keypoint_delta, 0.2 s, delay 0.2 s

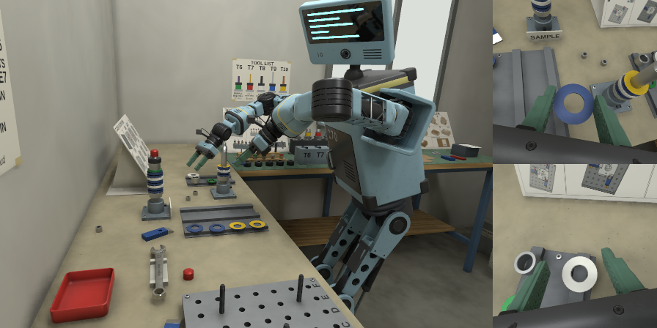R -223 399 1420, -57 70 -42, -59 0 81, 67. L -13 286 1111, -70 71 8, 11 0 99, 48. Base. Camera 463, 1 26 97, 100 -4 0

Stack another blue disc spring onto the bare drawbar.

R500500500 L470443563496497488499497514 B500500500
